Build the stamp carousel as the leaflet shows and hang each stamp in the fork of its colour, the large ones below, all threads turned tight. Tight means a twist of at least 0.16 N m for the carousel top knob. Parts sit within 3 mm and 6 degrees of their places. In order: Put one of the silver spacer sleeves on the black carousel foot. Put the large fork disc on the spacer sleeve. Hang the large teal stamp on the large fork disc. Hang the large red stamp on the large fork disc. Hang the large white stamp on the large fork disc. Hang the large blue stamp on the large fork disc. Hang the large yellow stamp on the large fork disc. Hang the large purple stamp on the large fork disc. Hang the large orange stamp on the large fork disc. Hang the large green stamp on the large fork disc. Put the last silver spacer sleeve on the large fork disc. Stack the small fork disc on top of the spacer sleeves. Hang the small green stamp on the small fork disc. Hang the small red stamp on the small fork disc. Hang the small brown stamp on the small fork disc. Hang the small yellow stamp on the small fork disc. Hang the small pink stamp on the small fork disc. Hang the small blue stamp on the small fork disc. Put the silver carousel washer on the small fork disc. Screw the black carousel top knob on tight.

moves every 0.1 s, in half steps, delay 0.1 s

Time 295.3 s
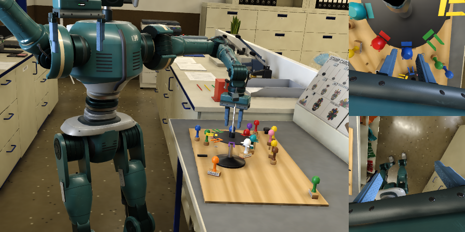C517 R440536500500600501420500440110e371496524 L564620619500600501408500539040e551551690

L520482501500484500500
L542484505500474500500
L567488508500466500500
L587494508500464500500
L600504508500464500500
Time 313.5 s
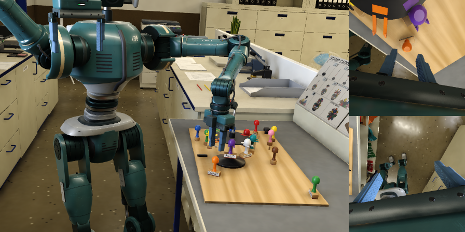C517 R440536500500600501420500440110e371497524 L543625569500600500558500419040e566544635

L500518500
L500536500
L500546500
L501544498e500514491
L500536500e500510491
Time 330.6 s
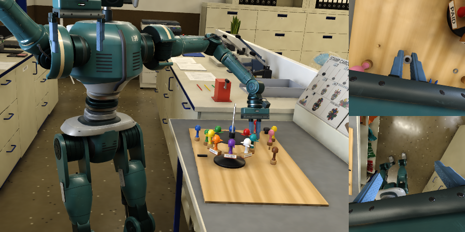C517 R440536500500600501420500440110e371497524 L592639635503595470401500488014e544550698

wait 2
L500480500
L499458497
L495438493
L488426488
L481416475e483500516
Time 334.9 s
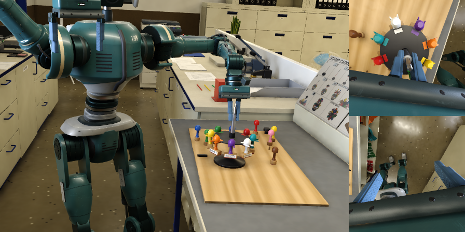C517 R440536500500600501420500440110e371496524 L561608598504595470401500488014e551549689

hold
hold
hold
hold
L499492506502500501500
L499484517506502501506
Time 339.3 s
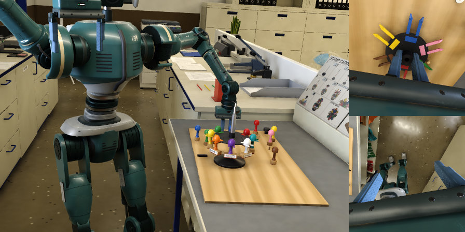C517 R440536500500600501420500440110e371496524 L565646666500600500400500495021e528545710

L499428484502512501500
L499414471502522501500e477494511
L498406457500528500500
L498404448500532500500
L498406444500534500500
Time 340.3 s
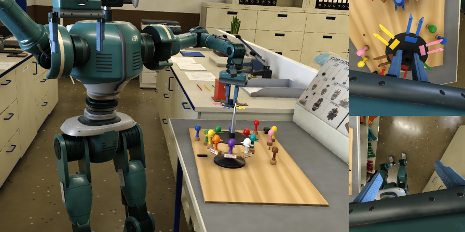C517 R440536500500600501420500440110e371496524 L564601643501600501409500542021e529544710

L499424420499534502500e575516445
L499432413500534500500
L498446406500532500500
L496462401500530500500
L495482395500528500500
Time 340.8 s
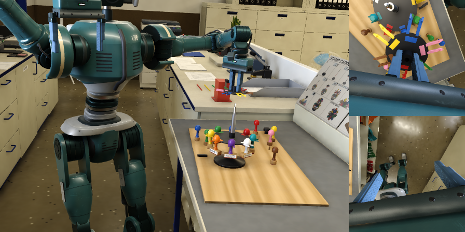C517 R440536500500600501420500440110e371496524 L564584620501600501426500567021e548547693

L495500400498526499500
L495510422498520499500
L496512447498512499500
L498508472500506500500
hold
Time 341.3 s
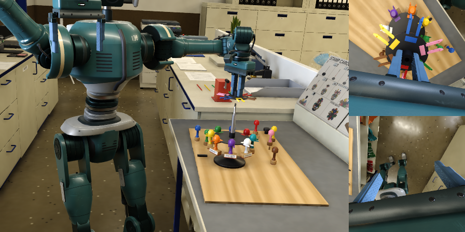C517 R440536500500600501420500440110e371496524 L562584600501600500440500580021e561548672

hold
hold
L500500500
L500502500
L500510500
L499520502
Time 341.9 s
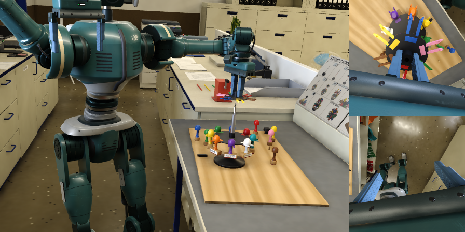C517 R440536500500600501420500440110e371496524 L562585599501600501440500580021e561549671

L499522502
L499522502
L500522500
L500526500
L500534500
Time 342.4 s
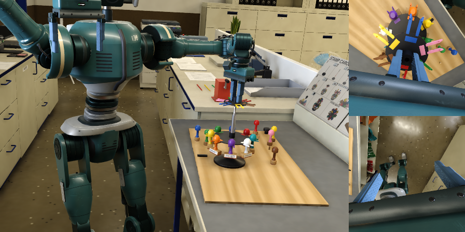C517 R440536500500600501420500440110e371496524 L562590599500600501440500580021e561550672

L500540500
L500536500
L500524500
L500512500498500499500
hold
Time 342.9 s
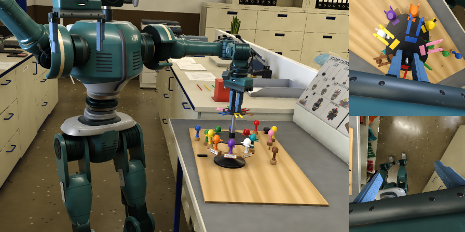C517 R440536500500600501420500440110e371496524 L562599599500600501440500580021e560551673

hold
hold
L500500500500500500517
hold
hold
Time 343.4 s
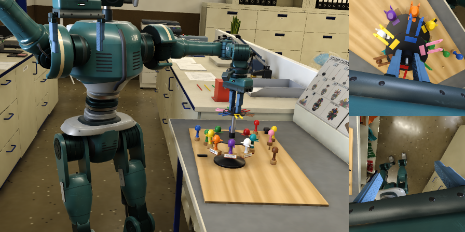C517 R440536500500600501420500440110e371496524 L562599599501600500440501580028e560551674

hold
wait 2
L500490500
L500472500
L496464503499500502500
L493468510497500505500
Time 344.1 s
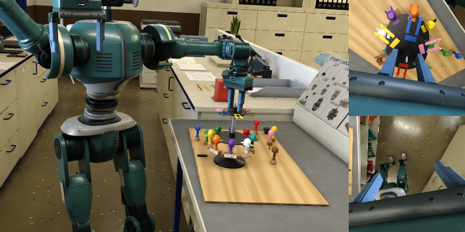C517 R440536500500600501420500440110e371496524 L562598599501600500440501580038e560551674

L485472526493500510503
L474472550489500515500
L466478570488500516500
L462490584489500515500
L462508588491500514500e419484594
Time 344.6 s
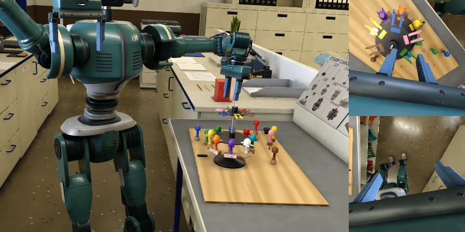C517 R440536500500600501420500440110e371496524 L557589609491599493440500580041e553548686

L468530586494500513500e414490587
L472550577496500509500
L476566568495500506500
L479578559
L480584550499500502500
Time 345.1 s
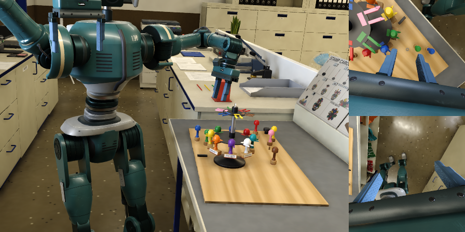C517 R440536500500600501420500440110e371496524 L549598631482598487440500580041e532544708

L482588542499498502500e465492517
L485586535499500502500
L488574525499500502500
L491556518
L495536511
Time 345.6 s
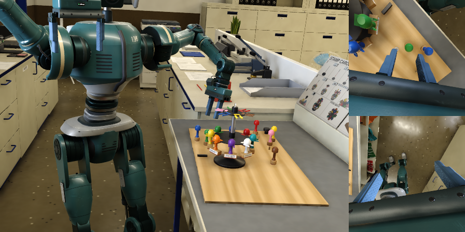C517 R440536500500600501420500440110e371497524 L544620641480597485440499580041e524541712

hold
hold
hold
L498500499
L498504499
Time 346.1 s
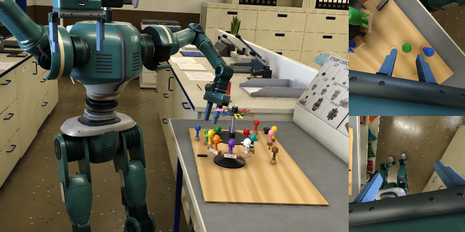C517 R440536500500600501420500440110e371497524 L544625643480597485440499580041e525541712

L496518498
L494532495
L490542493
L490542493
L492534494e517512493
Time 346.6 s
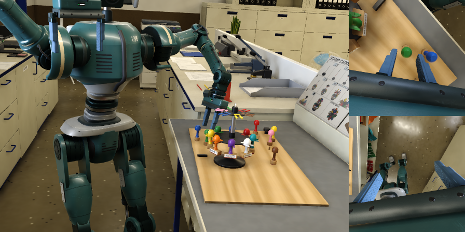C517 R440536500500600501420500440110e371497524 L542632641479597485440499580041e528541710

L495524496
L499514497
hold
hold
L499498502500500500460
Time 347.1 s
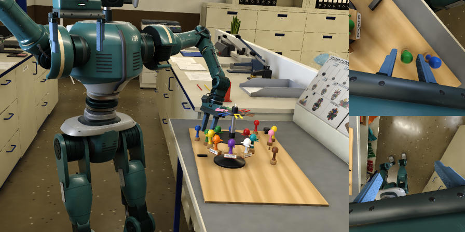C517 R440536500500600501420500440110e371497524 L541636640480597485440499580041e531543708

hold
L500500500
hold
hold
hold
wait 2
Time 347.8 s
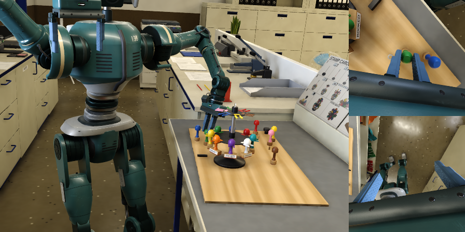C517 R440536500500600501420500440110e371497524 L541636641479597485440499580023e531543708

L501480498
L504458497
L509434491
L518422482
L527418471
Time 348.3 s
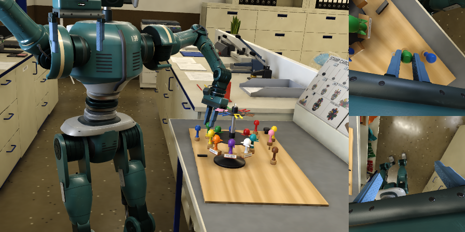C517 R440536500500600501420500440110e371497524 L542626639480597485440500580023e528542710

L536418462e520516490
L542422454e536522480
L545424448
L542430449
L540434453
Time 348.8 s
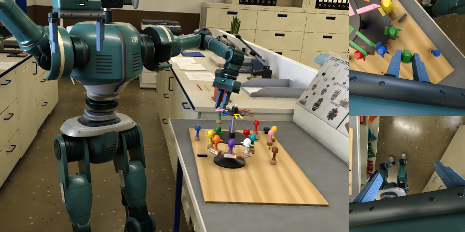C517 R440536500500600501420500440110e371497524 L552605628480597486440499580023e534545706

L532448462
L522464473
L511482485
hold
hold
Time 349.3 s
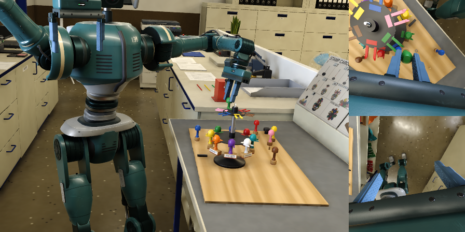C517 R440536500500600501420500440110e371497524 L558595621480597486440499580023e543547699

hold
L503504484
L505506467502500501500
L506508461
L506508465
L503508475
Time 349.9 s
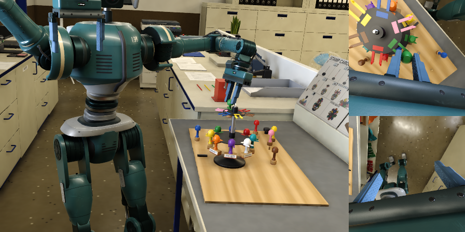C517 R440536500500600501420500440110e371497524 L559596615479597486440498580023e547548694

L501510483
L502508492
L501504498
hold
hold
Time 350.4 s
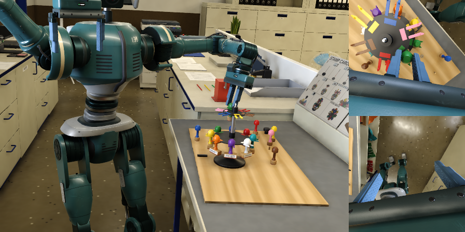C517 R440536500500600501420500440110e371497524 L559598611479597486439499580023e550549691

L500500500500500500517
hold
hold
hold
L500496500
